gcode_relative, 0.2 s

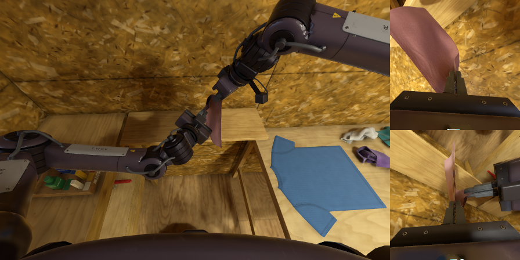R 546 -79 1288, 33 32 -89, -70 71 0, 2. L 533 -31 1225, 90 -37 -25, 44 77 47, 2. Base. Head 0 52. Camera 132 0 1635, 62 0 -79, 0 -100 0

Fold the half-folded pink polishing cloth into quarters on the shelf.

T1 G91 G1 X-1.5 Y0.1 Z-1.9 A0.5 B-1.0 C3.0 S0.0
T2 G91 G1 X-0.9 Y2.7 Z2.0 A1.0 B1.2 C-2.5 S0.0
